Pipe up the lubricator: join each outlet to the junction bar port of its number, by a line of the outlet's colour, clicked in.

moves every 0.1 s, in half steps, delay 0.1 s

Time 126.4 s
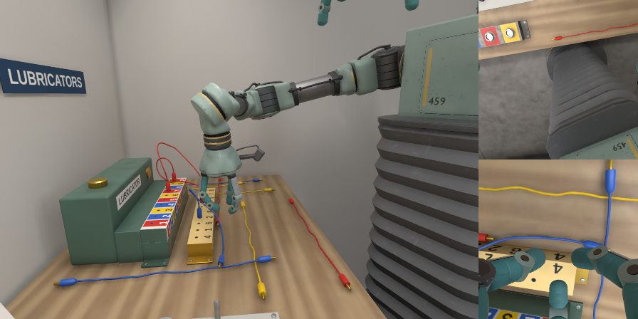C513 R493563398506598517470518406028t500478647i519511647m481511647e524504450 L553464369500600500461500592142t500582647i571459647m429459647e593424315

R486530415516452498500
R491538437512464500500
R496540460508478501500
R501530482504488501500
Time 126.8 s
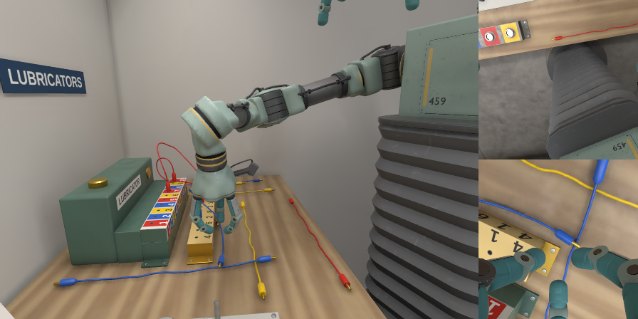C513 R491568387503597525492525404028t500478647i519511647m481511647e525507434 L553464369500600500461500592142t500582647i571459647m429459647e593424315

hold
hold
hold
hold
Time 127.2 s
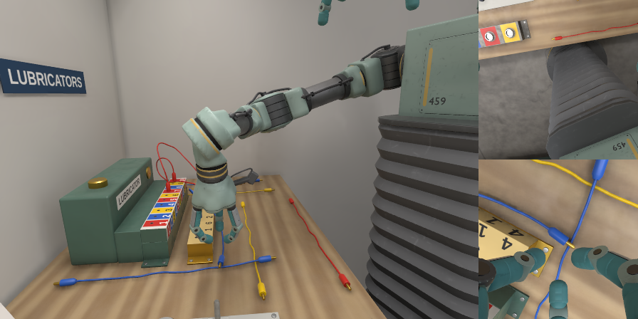C513 R490571385501596526496526404028t500478647i519511647m481511647e527510430 L553464369500600500461500592142t500582647i571459647m429459647e593424315

R501512510498504500500
R503528518498506500500
R502542526498508500500
R504544528500506500500
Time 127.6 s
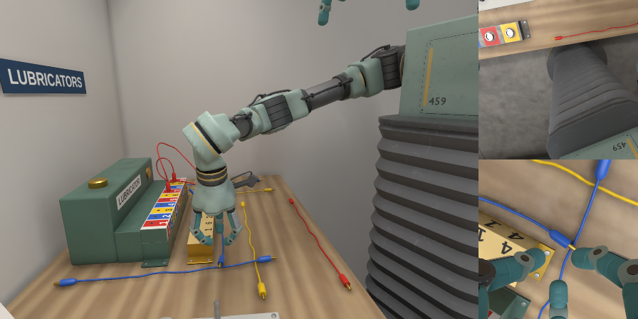C513 R490574387502597526494526404028t500478647i519511647m481511647e527511431 L553464369500600500461500592142t500582647i571459647m429459647e593424315

R502544528500508502500
R504544526
R505544518
R503542510500502500500
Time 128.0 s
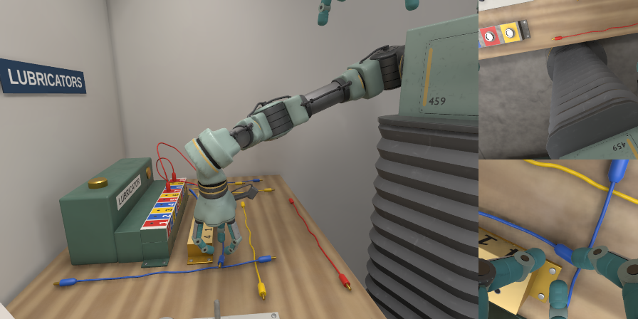C513 R490582392502597526490526404028t500478647i519511647m481511647e528516434 L553464369500600500461500592142t500582647i571459647m429459647e593424315

R505536503
R504526499
R504514499
hold
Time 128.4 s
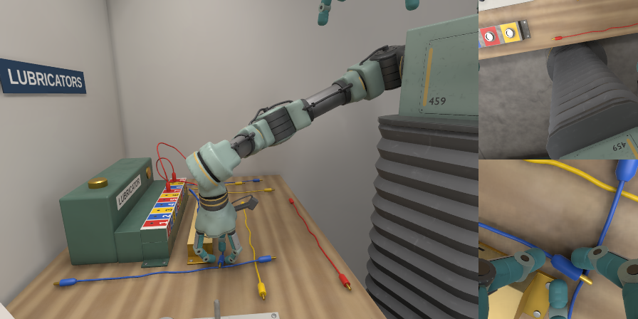C513 R490588392503597526489526404026t500478647i519511647m483509645e530519433 L553464369500600500461500592142t500582647i571459647m429459647e593424315

hold
Rm497503502
hold
Ri494497500m502500502
Rm508497501
